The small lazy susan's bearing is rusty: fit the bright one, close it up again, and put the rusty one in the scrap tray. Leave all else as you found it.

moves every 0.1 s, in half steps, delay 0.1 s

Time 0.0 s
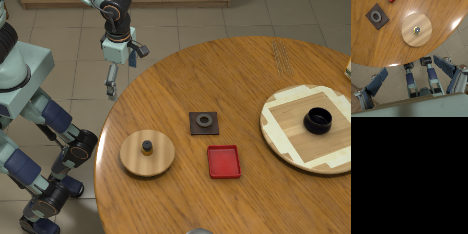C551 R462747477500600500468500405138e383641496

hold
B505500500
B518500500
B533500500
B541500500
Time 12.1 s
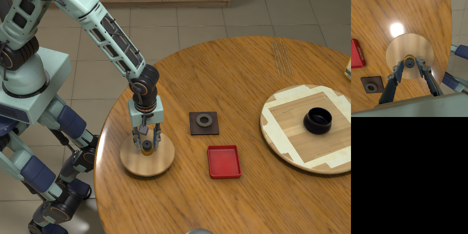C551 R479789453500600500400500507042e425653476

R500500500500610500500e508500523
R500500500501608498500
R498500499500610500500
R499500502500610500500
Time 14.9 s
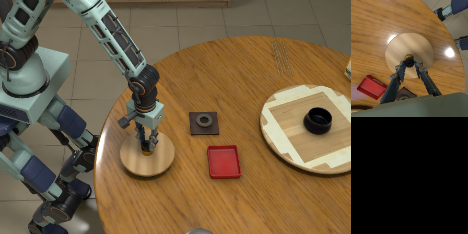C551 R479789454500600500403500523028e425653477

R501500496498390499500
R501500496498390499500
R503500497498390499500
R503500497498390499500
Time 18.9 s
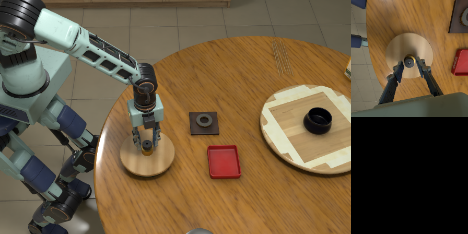C551 R479789454500600500599500511042e415659449

R500500500501610498500
R500502500500610500500
R500502500500610500500
R500500500500610500500
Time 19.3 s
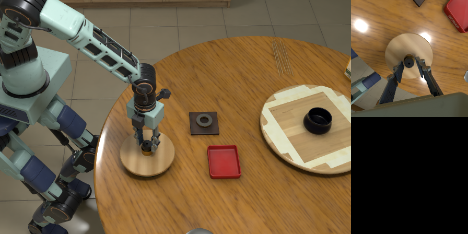C551 R479789454500600500575500434042e417656457

R500498500501610498500
R500500500501610498500
R500500500500610500500
R500500500500610500500
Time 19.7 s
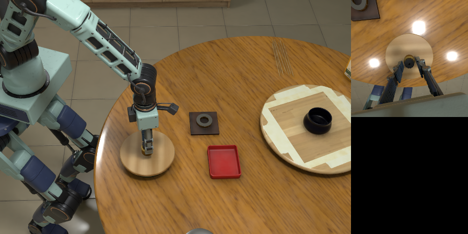C551 R479789453500600500501500400042e420654464

R500500500500608500500
R500500500501608498500
R500500500501610498500e509496521
R500500500502610501500
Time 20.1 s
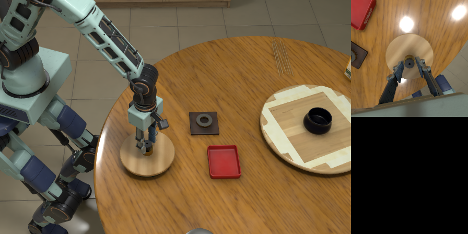C551 R479789453500600500421500439042e423653470

R500500500502610501500
R500500500500610500500
R500500500500610500500
R500500500500608500500
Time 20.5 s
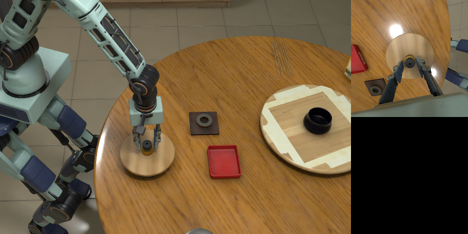C551 R479789453500600500400500507042e425653476

R500500500500610500500
R500500500500610500500
R500500500500610500500
R500500500500610500500
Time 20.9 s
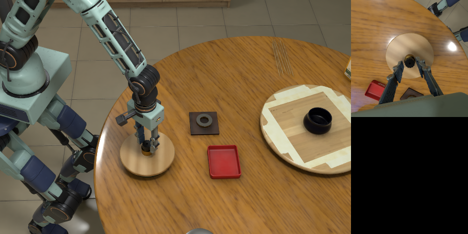C551 R479789453500600500438500578042e428653483

R499500502500610500500
R500502500500604500500
R500502500500592500500e507504519
R500500500500566500500
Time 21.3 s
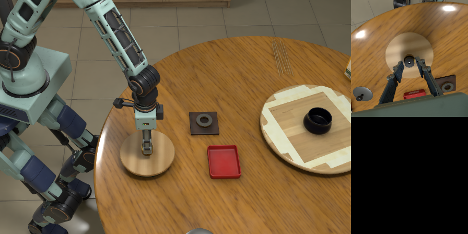C551 R479789453500600500513500599042e430654488

R498498499500530500500
hold
R500500500500500500500
R500500500500500500460
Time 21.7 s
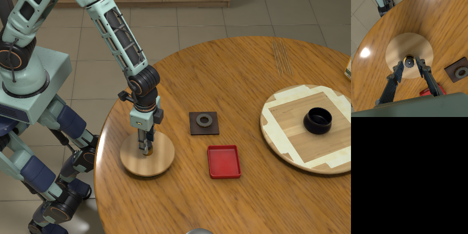C551 R479789453500600500533500594042e430654489

R500500500500500500460
R500500500500500500460
hold
hold
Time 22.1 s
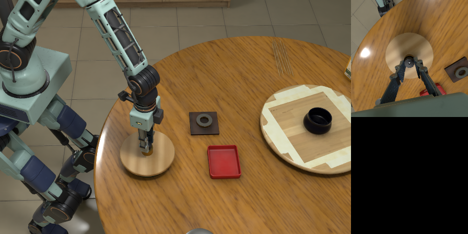C551 R479789453500600500534500594029e430654489

hold
R500500500500480500500
R500500500500448500500
R500500500500420500500
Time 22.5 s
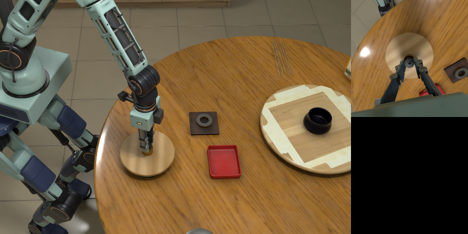C551 R479789453500600500523500597029e430654488

R500500500500402500500
R501500498498392499500
R501500498498388499500
R501500498498392499500
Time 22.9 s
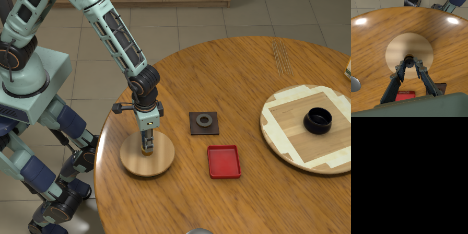C551 R479789453500600500441500581029e428653482

R501500498498392499500
R501500498498390499500
R501500498498390499500e484498467
R501500498498390499500
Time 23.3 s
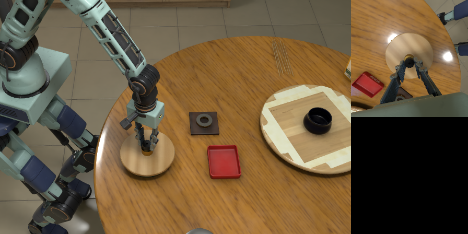C551 R479789453500600500403500522029e425653476

R501500498500390500500
R501500496500390500500
R503500497500390500500
R502500499500392500500
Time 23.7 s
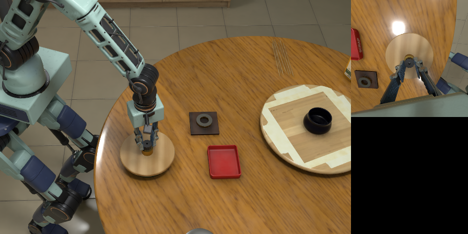C551 R479789454500600500418500443029e422653470

R502500499498392499500
R502500499498390499500
R502500499500388500500
R502500499500390500500
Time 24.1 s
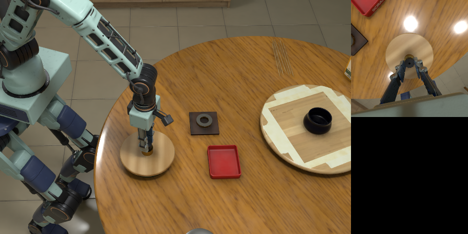C551 R479789454500600500486500401029e420654464

R502500499498390499500e487510465
R502500499498390499500
R502500499500390500500
R502498501498388499500
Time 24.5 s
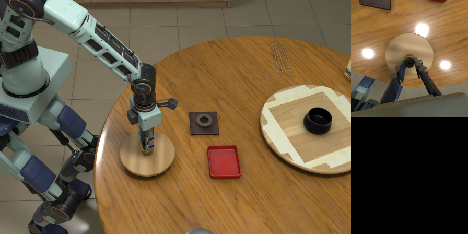C551 R479789454500600500564500423029e417656456

R502498501498390499500
R502498501499390502500
R502496501500388500500e484520458
R502496501500390500500
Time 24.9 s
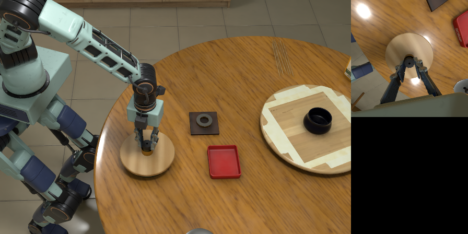C551 R479789454500600500600500496029e414659448

R502496501499392502500
R502494501499390502500
R500494500499390502500
R500494500499400502500e486526461
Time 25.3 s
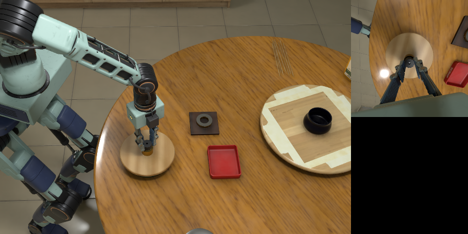C551 R479788454500600500563500577029e411664440

R500494500499418502500
R500496500500442500500
R500502500500464500500
R500502500500482500500
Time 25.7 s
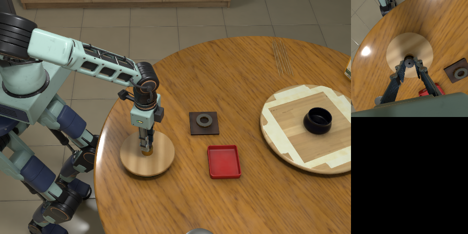C551 R480788454500600500524500597029e409668435

hold
hold
R500486500
R497472497500504500500
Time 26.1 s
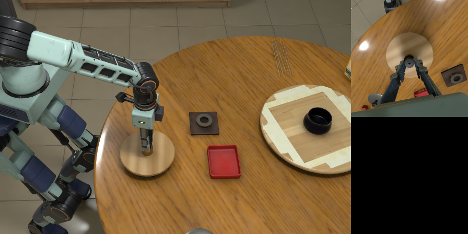C551 R480788454500600500519500598029e409668435

R491472479500516500500
R482482458500534500500
R473490431502560501500
R464496412500582500500
